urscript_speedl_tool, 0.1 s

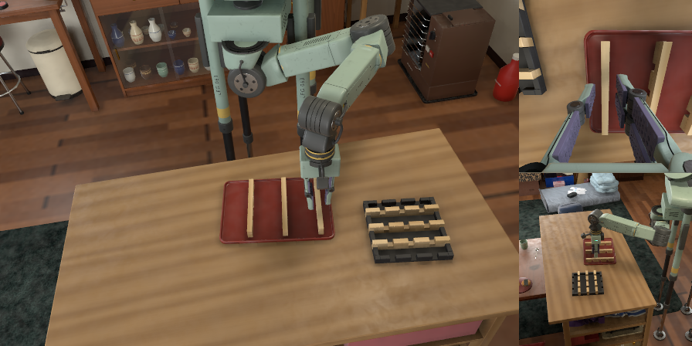R 70 837 718, 0 100 0, -100 0 1, 28. Base. Camera 906, -6 72 69, 100 8 0

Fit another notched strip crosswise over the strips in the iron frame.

speedl(in_tool([-0.058, -0.001, 0.050, 0.00, 0.00, 0.00]), a=5)
rq_move(196)
set_base([0.000, 0.000, 0.00])
